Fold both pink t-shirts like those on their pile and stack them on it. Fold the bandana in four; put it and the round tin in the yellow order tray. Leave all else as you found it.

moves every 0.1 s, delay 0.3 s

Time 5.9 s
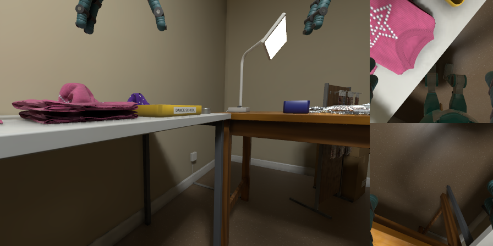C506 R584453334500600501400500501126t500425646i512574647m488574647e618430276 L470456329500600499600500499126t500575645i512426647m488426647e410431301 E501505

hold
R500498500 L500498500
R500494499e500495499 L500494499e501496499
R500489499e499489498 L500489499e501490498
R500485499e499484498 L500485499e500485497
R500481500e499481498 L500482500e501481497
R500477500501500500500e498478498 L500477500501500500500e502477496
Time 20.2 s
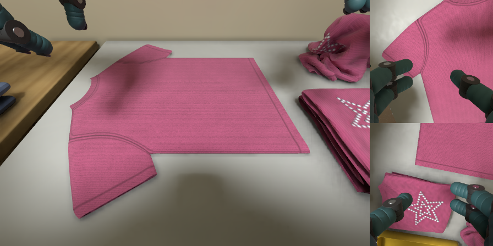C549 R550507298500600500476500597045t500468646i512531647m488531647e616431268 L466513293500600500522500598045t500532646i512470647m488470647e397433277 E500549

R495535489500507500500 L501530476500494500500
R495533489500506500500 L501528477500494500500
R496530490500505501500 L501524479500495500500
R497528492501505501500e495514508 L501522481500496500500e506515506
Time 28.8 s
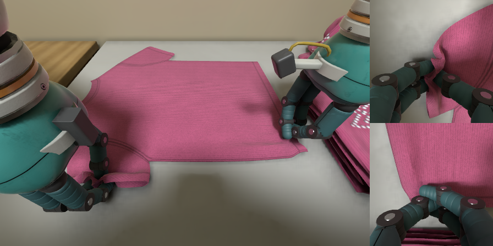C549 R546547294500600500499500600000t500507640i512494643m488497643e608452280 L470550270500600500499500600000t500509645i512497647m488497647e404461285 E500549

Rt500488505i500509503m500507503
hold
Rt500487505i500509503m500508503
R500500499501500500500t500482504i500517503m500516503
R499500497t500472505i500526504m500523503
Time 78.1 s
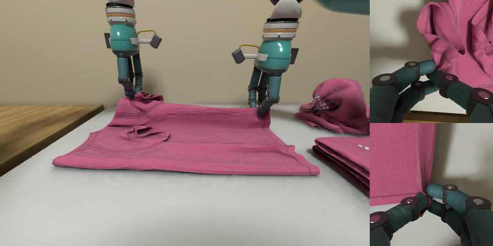C523 R546524343500599513500487599000t500490644i512503646m488501646e603481290 L465518350499600505496505400000t500506644i512496647m488504643e410459297 E500523

R500501491 L499501483502510502500e489495494
R501502491502500500500e507499495 L499503483502510502500
R501503491502500500500e508498495 L499504484501510501500
R500503492502500500500 L499506485501510501500
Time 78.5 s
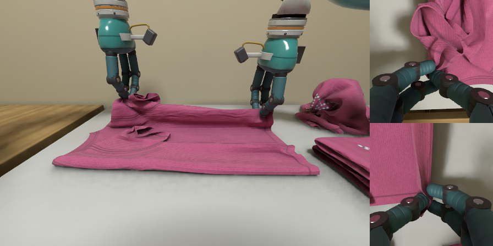C523 R546523339500599516500484599000t500490644i512503646m488501646e605482288 L464517342500600508480507402000t500506644i512496647m488504643e404458294 E500523

R500504492502500500500 L499507485502511501500
R500503493502500500500 L499507487502511501500
R500504493502500500500 L500508488502510502500
R501506493502500500500 L500508489502510502500
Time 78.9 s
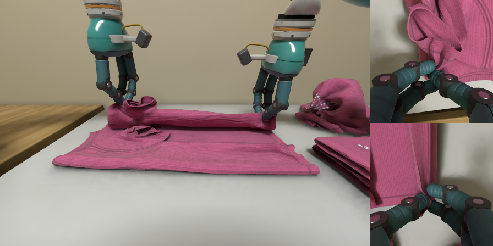C523 R546524336500598519500481598000t500490644i512503646m488501646e608481286 L464518335499599510465509407000t500506644i512496647m488504643e400457292 E500523

R501506494 L500509490501510501500
R500505495501500500500 L499509492501509501500
R500505496502500500500 L499509493502508501500
R501505496 L500508494502507501500
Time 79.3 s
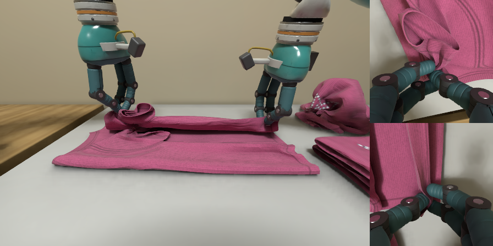C523 R546526333500597523500477597000t500490644i512503646m488501646e610483284 L464522329499599514450512414000t500506644i512496647m488504643e397458290 E500523

R501505497501500500500 L500507495501505501500
R500504498 L499505497500504501500
R500503499501500500500 L499504498500504501500
hold
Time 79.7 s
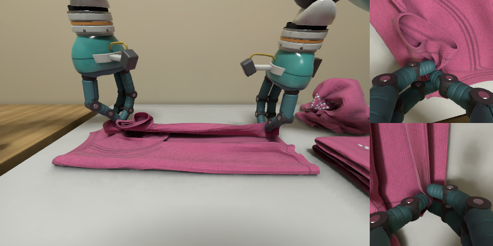C523 R546528331500597525500475597000t500490644i512503646m488501646e611484282 L464525326500599517440513421000t500506644i512496647m488504643e396460289 E500523

hold
L500501500
hold
Rt500526484m500478487 Lt500475484i500524486m500514491
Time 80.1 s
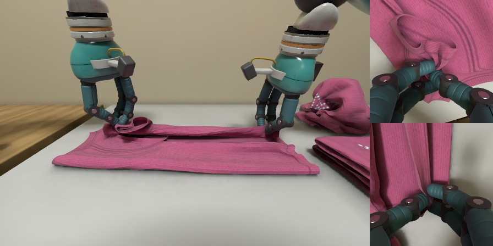C523 R546530330500597526500474597000t500490644i512503646m488501646e612485282 L464527325500599517436513424000t500506644i512496647m488504643e395460289 E500523

R501500498t500516491i500490494m500490493 L499499499t500486491i500513492m500503496
R501499497t500496498i500511499m500512499 L498499497t500508499i500491498m500484502
R500499496t500481501i500522500m500527500 L498499497t500522501i500479499m500469503
R500499496t500477502i500526501m500528501 L498500497t500525503i500475500m500470504
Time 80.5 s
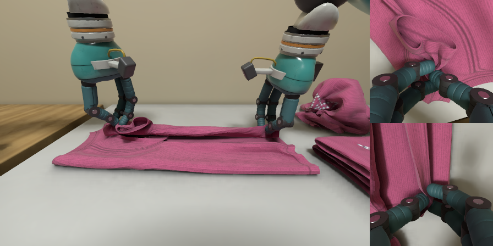C523 R546530330500597526500474597000t500490644i512503646m488501646e612485282 L464527325500599517436513424000t500506644i512496647m488504643e395461289 E500523

R500500496i500522501m500522501 L499499497t500521502i500479501m500476502
R500500497t500492500i500511500m500510500 L499499497t500510501i500489501
R500499497t500499500i500504500m500503500 L499499497t500503500m500495500
R499499496 L499500497i500499500
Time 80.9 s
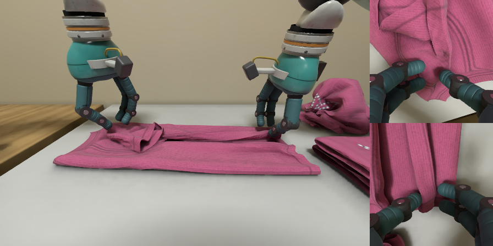C523 R546529329500597526500474597028t500475645i512520646m488521646e613484281 L463527324499599517436513424025t500522645i512480646m488481646e395460288 E500523

R500499496 L499500498
R500499497 L498499498
R500499497 L498499497
R500499497 L499499497
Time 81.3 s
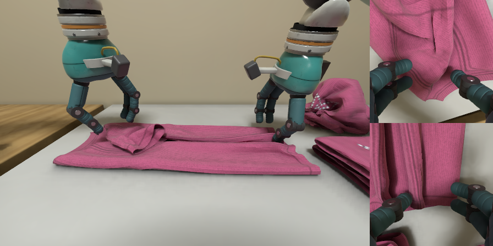C523 R546529327500597526500474597046t500468645i512531646m488531646e613484281 L463527323499599517436513424045t500532646i512469647m488469646e394460287 E500523

R500499496 L499499497
R500499496 L498499497
R501500497 L498500497
R501500497 L499500498
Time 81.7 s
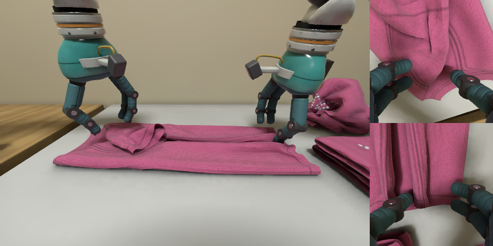C523 R546529326500597526500474597046t500469645i512531646m488531647e613484280 L462526321499599517436513424045t500532645i512469647m488469646e393460287 E500523

hold
hold
hold
hold
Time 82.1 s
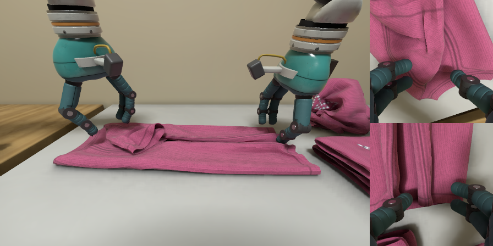C523 R546529324500597526500474597046t500469645i512531646m488531647e614484280 L461526320499599517436513424045t500532645i512469647m488469646e392459286 E500523

R499491497499498500500 L499493497500498499500
R499483493498496499500 L497485494499497499500
R499477492497494499500 L496479492499496499500
R500478492496493499500 L495478492498494499500
R500483496497490499500 L494478495498491499500
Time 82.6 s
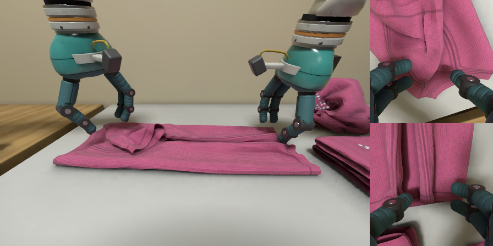C523 R546526323500597525498475597046t500469645i512531646m488531647e614483280 L461524319500599517437513423045t500532645i512469647m488469646e392459286 E500523

R500489499498487499500 L493480498498488499500e496487495
R501492500499484500500 L492481500498486499500e496488495
R501492500500482500500 L492480501498484498500e497488495
R501492500500482500500 L492480500498484498500
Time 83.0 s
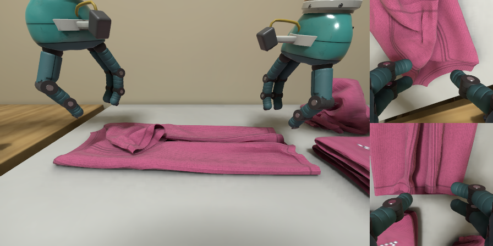C523 R546518320498598521485479597046t500469645i512531646m488531647e614479281 L459515317500599514446512416045t500532645i512469647m488469646e389454283 E500523

R501492501499481500500 L490481500498484499500
R501493501499481500500 L490482501499483499500
R501494501500481500500 L491483501498483499500
R501494500500481500500 L491484500498483499500
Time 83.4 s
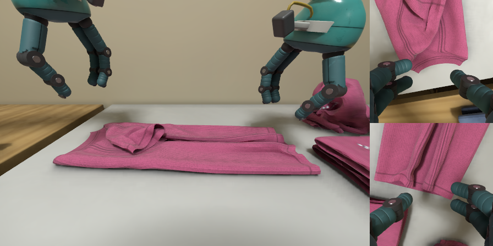C523 R546514320494598519460480589046t500469645i512531646m488531647e616476280 L455506317499599511468511406045t500532645i512469647m488469646e388449281 E500523

R502495500499481500500 L491485500498483499500
R502495501499481500500 L491486500498483499500
R502496501500482501500 L491487501499484499500
R503497501500482501500 L491488502499484499500
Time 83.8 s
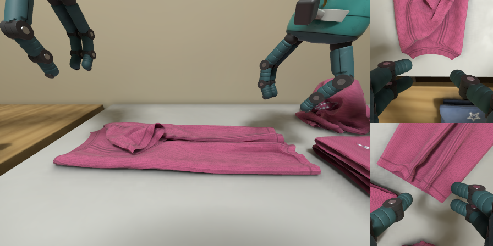C523 R547512320489598515435481574046t500469645i512531646m488531647e617474279 L451499317498600509493508401045t500532645i512469647m488469646e386446279 E500523

R503497501499481500500 L491490501498483498500
R503497501499481500500 L491491501498483498500
R503498501500481500500 L490492502498483499500
R503499501500481500500 L491493502499484499500e497495495
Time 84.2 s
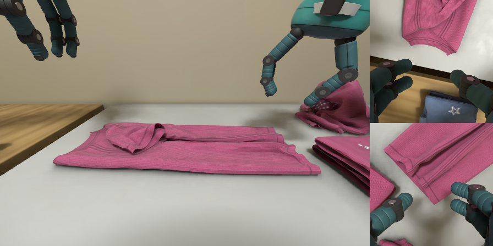C523 R548510321485598511418481553046t500469645i512531646m488531647e619473278 L447493317498600506518506402045t500532645i512469647m488469646e385443277 E500523

R504499502500482500500 L491494502499484499500e496495494
R504499502500484500500 L492496502499485499500e498496496
R504500501499485500500 L492498501498487499500
R503499501499487500500 L493498502499489499500
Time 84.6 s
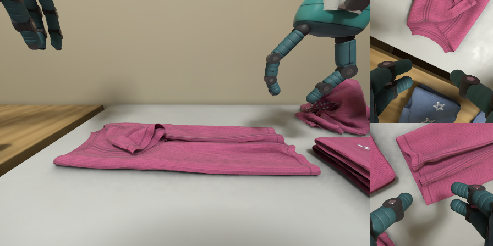C523 R549509321483598506406482528046t500469645i512531646m488531647e619473278 L443490318499600503542504409045t500532645i512469647m488469646e383442275 E500523

R502499501500489500500 L495498502499490499500
R502500501500491500500 L496500501499492499500
R502500501500494500500 L497500500499495500500
R501500500500497500500 L498500500500497500500
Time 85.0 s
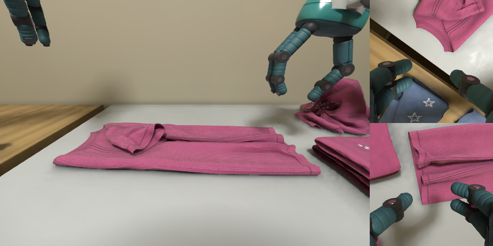C523 R551509321482598501402482507046t500469645i512531646m488531647e618473278 L440489319500600501559501419045t500532645i512469647m488469646e382441273 E500523

R500500500
hold
hold
R499506500
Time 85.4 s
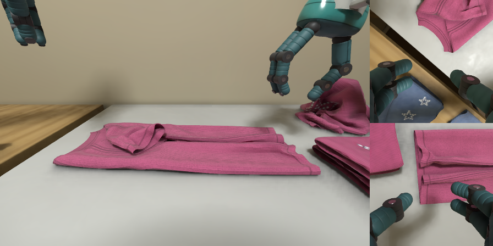C523 R551509322482598500402482500046t500469645i512531646m488531647e618473278 L439489319500600500565500424045t500532645i512469647m488469646e382441272 E500523

R497513499
R496520498
R496524498
R497526498e501508497
R497526499
